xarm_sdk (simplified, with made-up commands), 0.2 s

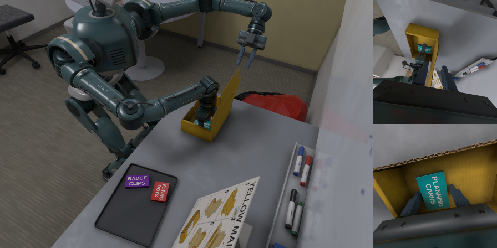R 513 -22 765, 0 1 -100, -2 100 1, 70. L 576 186 975, 0 -62 -79, 100 -1 0, 32. Base. Camera 773 -712 1531, -31 62 -72, 88 47 3
right.set_servo_cartesian([513.0, -21.5, 765.3, 179.6, -0.1, -178.7])
right.set_gripper_position(538)
left.set_servo_cartesian([575.6, 186.4, 975.0, 179.9, 38.0, 89.6])
left.set_gripper_position(246)
base.move(0.0, 0.0, 0.0)

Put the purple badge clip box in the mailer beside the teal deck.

right.set_servo_cartesian([513.1, -21.6, 765.9, 179.5, 0.0, -178.7])
right.set_gripper_position(537)
left.set_servo_cartesian([575.6, 186.3, 974.9, 179.9, 38.0, 89.6])
